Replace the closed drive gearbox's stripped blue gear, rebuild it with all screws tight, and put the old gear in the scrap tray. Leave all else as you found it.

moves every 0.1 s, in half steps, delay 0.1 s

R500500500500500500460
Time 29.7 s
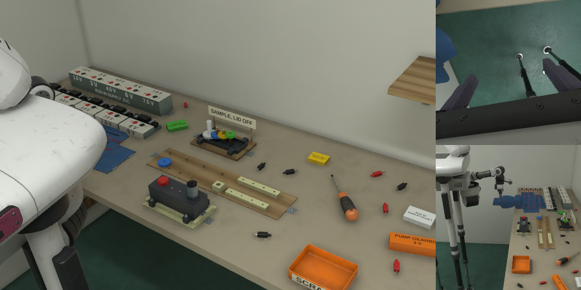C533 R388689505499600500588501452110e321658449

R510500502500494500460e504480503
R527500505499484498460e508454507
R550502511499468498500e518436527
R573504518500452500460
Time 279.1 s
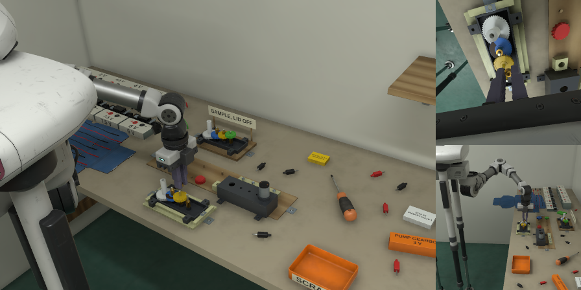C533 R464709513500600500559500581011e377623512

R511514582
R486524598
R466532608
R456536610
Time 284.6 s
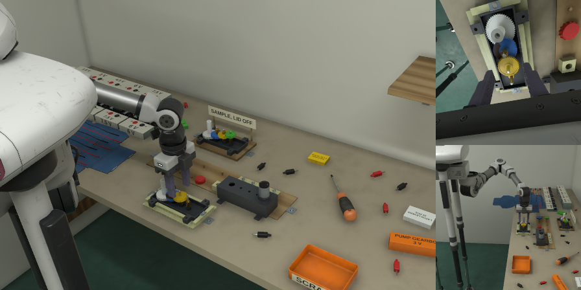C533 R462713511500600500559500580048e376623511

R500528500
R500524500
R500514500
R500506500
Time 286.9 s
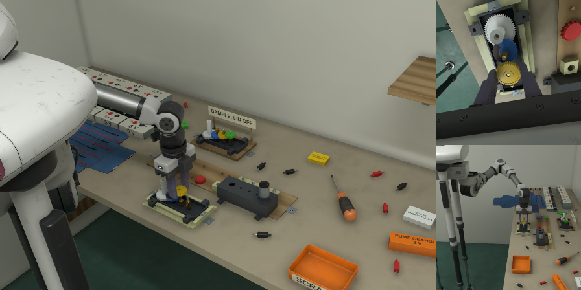C533 R462713511500600500560500580037e376624512

R507478514
R515486531
R529498555
R541508576
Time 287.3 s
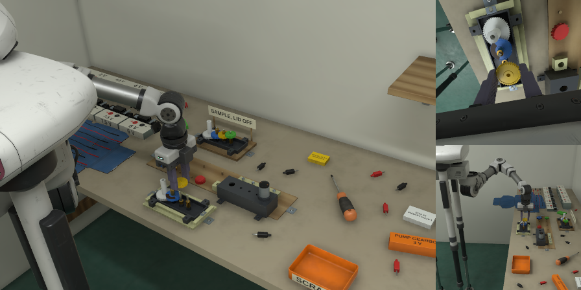C533 R463708514500600500560500580037e377622511

R550520594
R556528602
R558534605
R554538601
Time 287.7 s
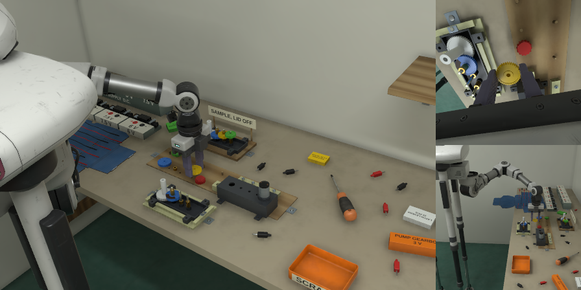C533 R473711532500600499560501580037e387628516

R545536583
R532532562
R521530539
R510528520
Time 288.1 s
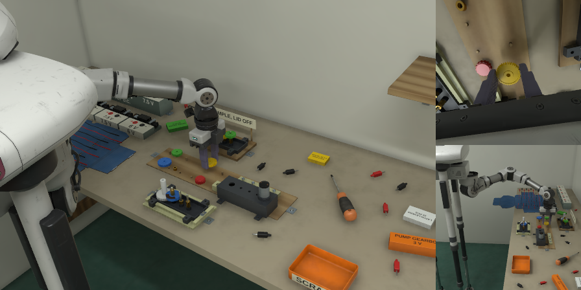C533 R482718550500600499560501580037e400636520

R504518507
hold
hold
hold
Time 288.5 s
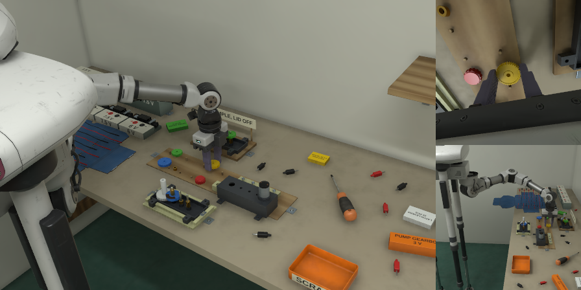C533 R484722553500600500560500580037e402639521

R500502500
R500506500
R500510500
R500510500
R500510500
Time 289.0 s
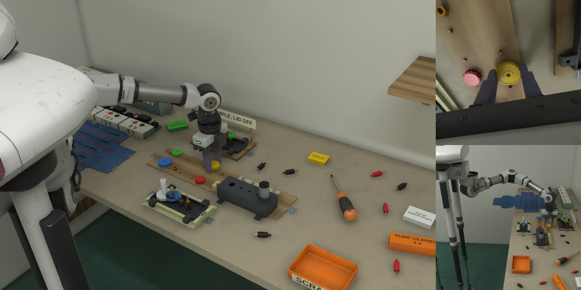C533 R484724553500600500560500580037e402640521

R500510500
R502512499
R500500500
hold
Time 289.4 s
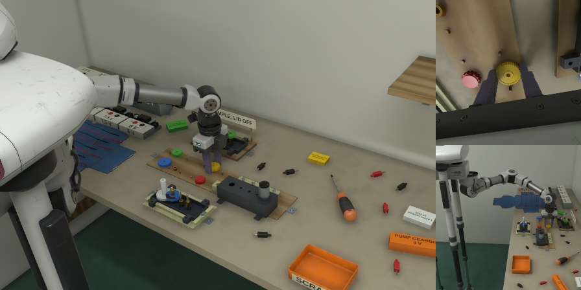C533 R484725553500600500560500580037e403641521

hold
hold
hold
hold
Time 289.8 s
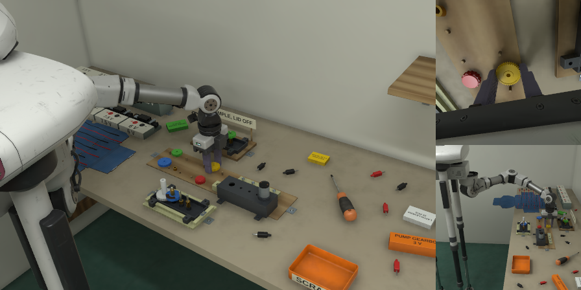C533 R484725553500600500560500580037e402640521

R500500500500500500511
hold
hold
hold
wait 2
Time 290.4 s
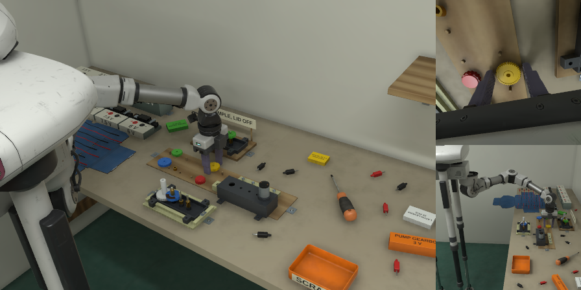C533 R484725553500600500560500580048e402640521

R500494500
R499480498
R496468491500500500497
R487462469
R476462445
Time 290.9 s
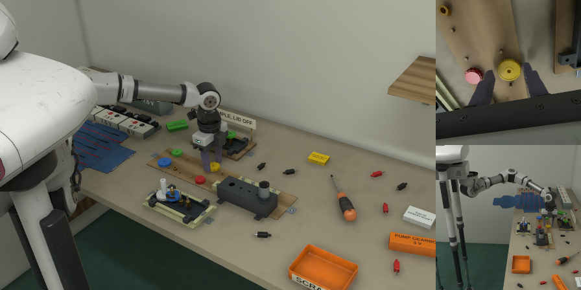C533 R483720551500600500560500580048e400637520

R463462420
R455464404
R452462397498500501497
R451462399
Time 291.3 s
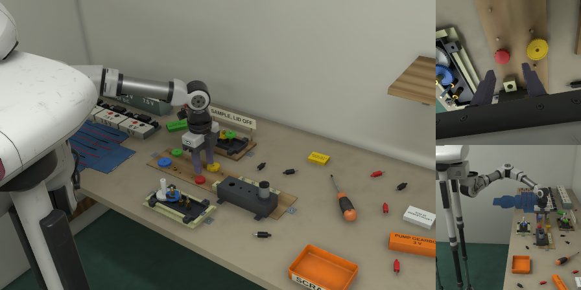C533 R477713536500600501560499580045e391630518

R449466409498500501497
R444474427
R440488458498500501497
R442500482
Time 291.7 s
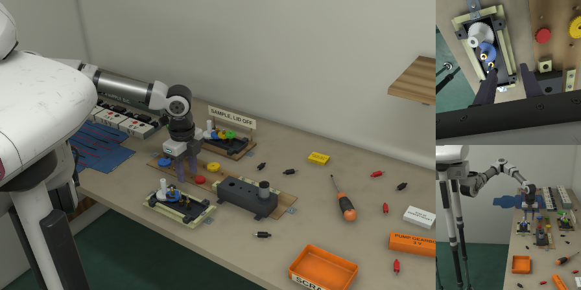C533 R466706517500600501560500580039e379621512

R457514494499500498497
R475522499
R488516499498500501497
hold
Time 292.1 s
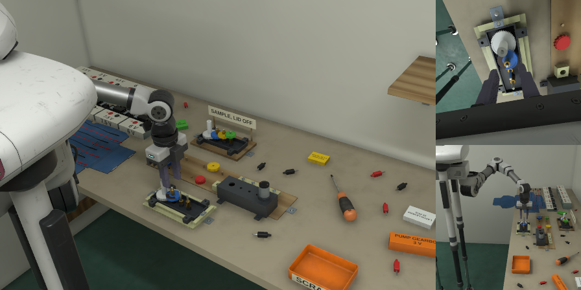C533 R456709515501600500560499580033e370621508

R500500500500500500497
hold
R500500500500500500497
R500504500
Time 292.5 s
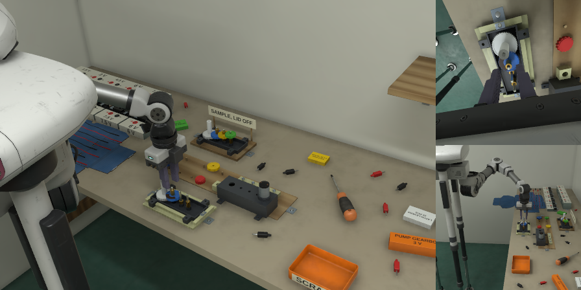C533 R456709515500600500560500580027e370622508

R500514500
R500524500
R500528500
R501528502
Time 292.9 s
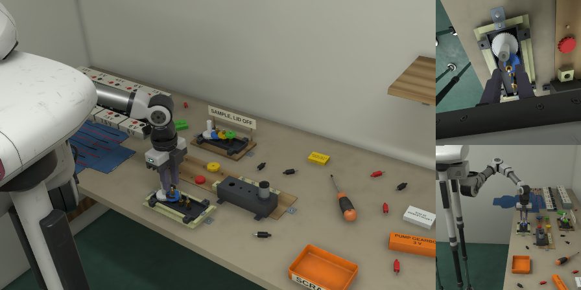C533 R456712515500600500560500580024e370623509

R500526500
R500522500
R500512500
hold
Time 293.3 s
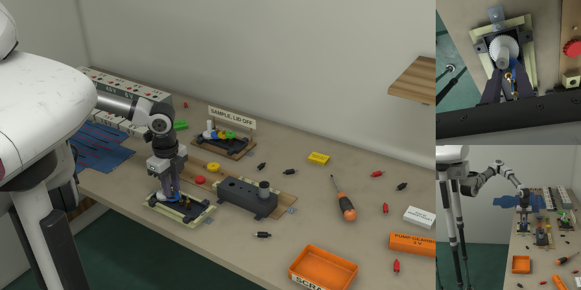C533 R456717515500600500560500580024e371626510

R500500500500500500497
R500500500500500500496
hold
hold
R500500500500500500497
